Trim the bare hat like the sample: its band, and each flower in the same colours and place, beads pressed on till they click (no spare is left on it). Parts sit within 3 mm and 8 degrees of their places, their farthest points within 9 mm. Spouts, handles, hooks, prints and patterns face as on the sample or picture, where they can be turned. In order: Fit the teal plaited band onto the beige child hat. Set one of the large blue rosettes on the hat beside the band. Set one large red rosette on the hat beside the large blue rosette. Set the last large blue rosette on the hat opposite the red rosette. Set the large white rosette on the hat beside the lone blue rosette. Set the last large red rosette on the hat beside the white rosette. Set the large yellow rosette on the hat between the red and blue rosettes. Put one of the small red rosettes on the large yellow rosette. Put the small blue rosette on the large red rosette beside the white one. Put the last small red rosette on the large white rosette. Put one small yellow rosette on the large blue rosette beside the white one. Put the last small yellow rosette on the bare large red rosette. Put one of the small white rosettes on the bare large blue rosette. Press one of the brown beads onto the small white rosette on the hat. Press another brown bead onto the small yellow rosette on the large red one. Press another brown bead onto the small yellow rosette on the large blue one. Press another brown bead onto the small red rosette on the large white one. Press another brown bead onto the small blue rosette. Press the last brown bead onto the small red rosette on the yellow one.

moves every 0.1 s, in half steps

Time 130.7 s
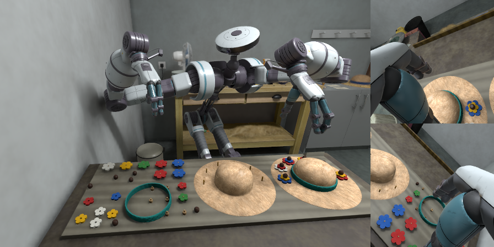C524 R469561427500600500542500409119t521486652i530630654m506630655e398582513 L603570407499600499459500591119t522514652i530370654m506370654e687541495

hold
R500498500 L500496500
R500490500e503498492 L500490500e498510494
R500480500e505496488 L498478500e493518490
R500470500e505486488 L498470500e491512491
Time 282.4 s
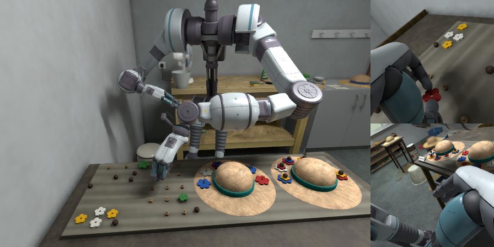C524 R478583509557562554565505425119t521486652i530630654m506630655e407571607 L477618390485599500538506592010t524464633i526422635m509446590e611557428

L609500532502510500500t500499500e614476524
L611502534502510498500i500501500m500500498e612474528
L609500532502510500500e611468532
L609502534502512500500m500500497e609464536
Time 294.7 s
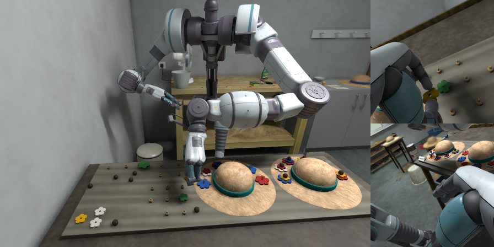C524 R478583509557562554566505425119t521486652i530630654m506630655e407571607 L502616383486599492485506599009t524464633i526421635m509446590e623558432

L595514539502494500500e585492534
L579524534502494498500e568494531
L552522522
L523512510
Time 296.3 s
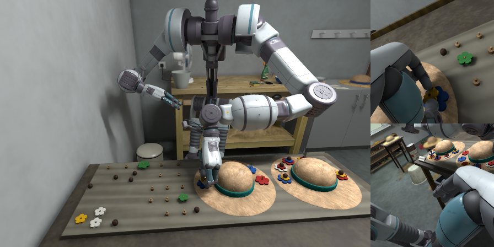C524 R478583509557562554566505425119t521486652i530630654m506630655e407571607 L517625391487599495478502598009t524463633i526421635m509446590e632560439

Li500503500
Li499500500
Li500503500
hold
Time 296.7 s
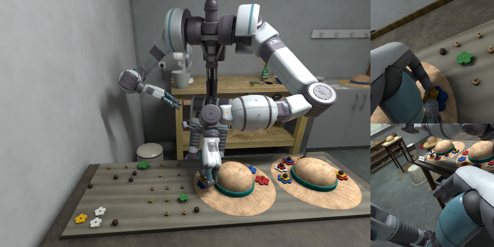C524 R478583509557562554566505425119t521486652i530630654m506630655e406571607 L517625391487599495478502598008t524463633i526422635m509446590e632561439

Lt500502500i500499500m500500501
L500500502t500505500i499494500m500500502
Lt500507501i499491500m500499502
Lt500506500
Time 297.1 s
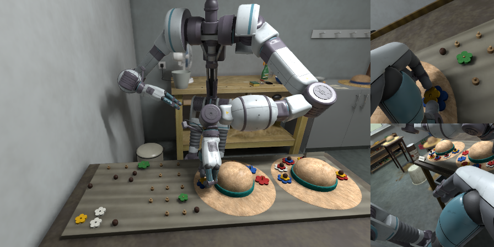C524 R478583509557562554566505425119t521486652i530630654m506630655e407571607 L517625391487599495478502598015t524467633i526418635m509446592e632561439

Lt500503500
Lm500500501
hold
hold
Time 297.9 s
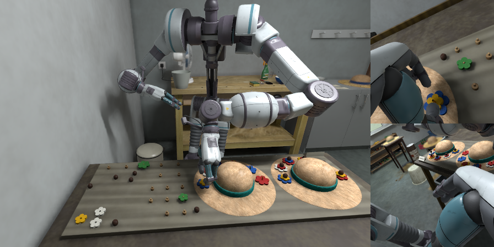C524 R478583509557562554566505425119t521486652i530630654m506630655e406571607 L516621391487599495479502598020t524470633i525414636m509446593e632559436

L417482468500514500500e436498471
L405490461500516500500e424500469
L399498461500516500500e416502470
L397498461498516500500e416502472
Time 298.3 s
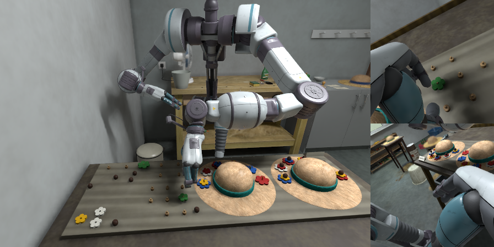C524 R478583509557562554566505425119t521486652i530630654m506630655e406571607 L497618384487599497490502599020t524470633i525414636m509446593e617558430

L397498461498518500500e414498476
L399500461498518500500e414496480
L399498459498516502500e414492482
L397502461498516502500e413492484
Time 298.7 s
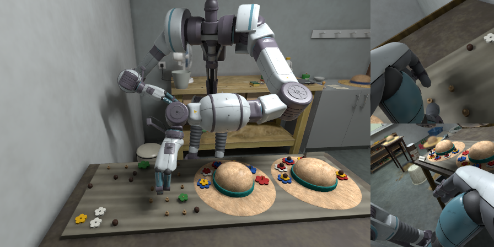C524 R478583509557562554566505425119t521486652i530630654m506630655e406571607 L479617377487599498501502600020t524470633i525414636m509446593e599557425

L397502461498516502500e411490486
L397500459496516502500e409488491
L399498459496516502500e407486495
L399500461498516502500e406484497
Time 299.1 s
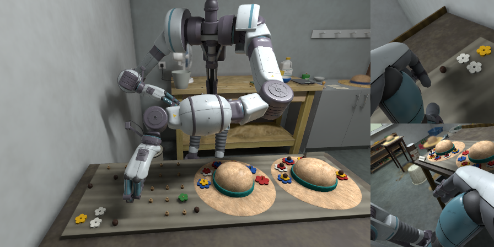C524 R478583509557562554566505425119t521486652i530630654m506630655e406571607 L455618368486599499513503599020t524470633i525414636m509446593e579555423

L399502461498516502500e402482501
L399506459498516502500e398480505
L397508459496518502500e393478512
L403516463496516502500
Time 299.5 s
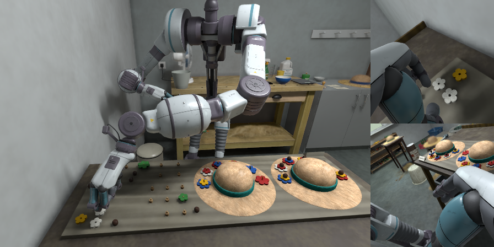C524 R478583509557562554566505425119t521486652i530630654m506630655e406571607 L437618361486599500523503597020t524470633i525414636m509446593e558550424

L422530470496514502500
L444540478498510502500
L471530488
L492512495
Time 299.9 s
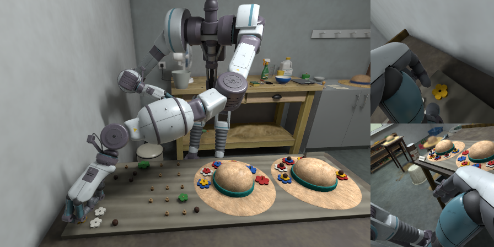C524 R478583509557562554566505425119t521486652i530630654m506630655e406571607 L422625356486599501532503595020t524470633i525414636m509446593e541548429

hold
L504502500498500500500
L498502500
L488502495e482484499
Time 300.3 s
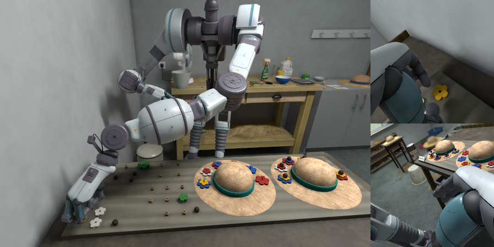C524 R478583509557562554566505425119t521486652i530630654m506630655e406571607 L422625355486599500532505594020t524470633i525414636m509446593e541549429

L479504489e466472500
L477502488e462474505
L483508493
L490516497
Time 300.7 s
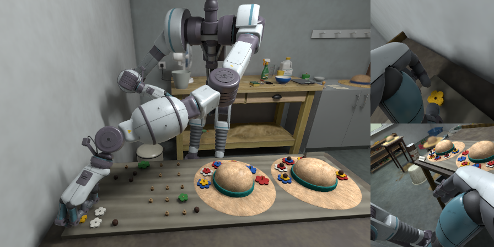C524 R478583509557562554566505425119t521486652i530630654m506630655e406571607 L418626354486599500532504594020t524470633i525414636m509446593e535544430

L496520498
L500522498
L500518500
L500512500
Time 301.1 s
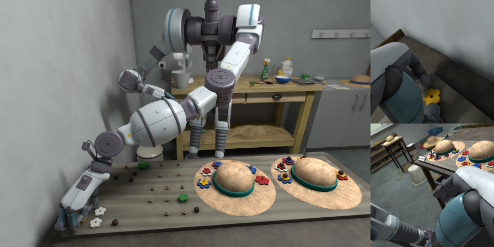C524 R478583509557562554566505425119t521486652i530630654m506630655e406571607 L418630353486599500532504594020t524470633i525414636m509446593e532546432

hold
hold
Lt500499501i500502500
Lt500495501i501505500
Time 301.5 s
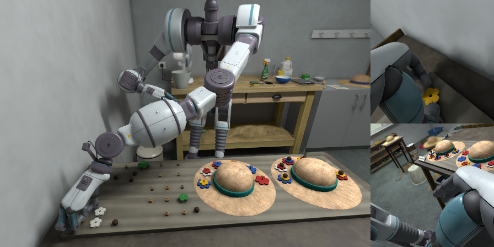C524 R478583509557562554566505425119t521486652i530630654m506630655e406571607 L418631353486599500532504594019t524469633i525415635m509446593e531546433

Li501505500
Lt500496500i500505500
Lt500497500i500503500
hold
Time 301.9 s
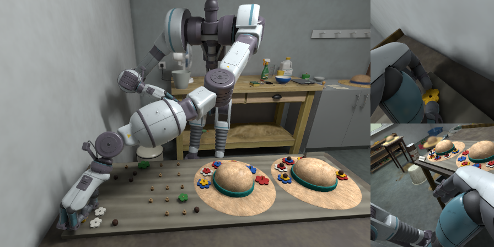C524 R478583510557562554566505425119t521486652i530630654m506630655e406571607 L417630354486599500532504594013t524466633i526420636m509446593e532546433

Lt500497500
Lt500500499i500502499m500500499
Lt500500499i500503499m500500496
Lt500499499i500504499
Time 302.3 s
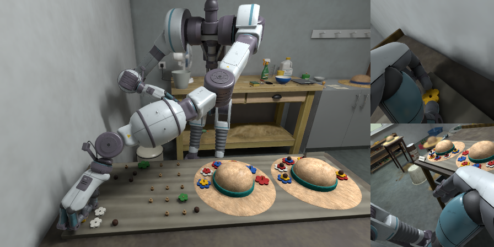C524 R478583509557562554566505425119t521486652i530630654m506630655e406571607 L417631353486599500532504594013t524466633i526421635m509446592e532546433

Lm500500496
Lm500500496
Lm500500496
L500496500m500500496
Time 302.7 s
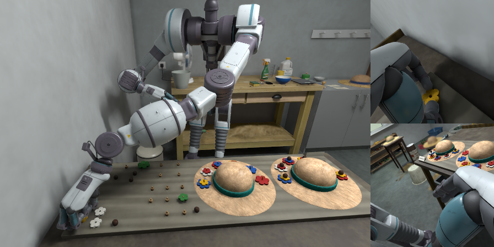C524 R478583509557562554566505425119t521486652i530630654m506630655e406571607 L417630353486599500532505594012t524466633i526421636m509445586e532546433

L500488500
L500474500
L502466500t500498500i500502500
L500474500i500498500m500500501
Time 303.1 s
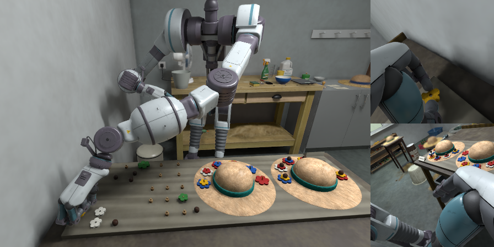C524 R478583509557562554566505425119t521486652i530630654m506630655e406571607 L418625353485599500532505594009t524464633i527424635m509445584e534545431

Lt500499500m500500502
Lm500500503
hold
L500496500m500500502
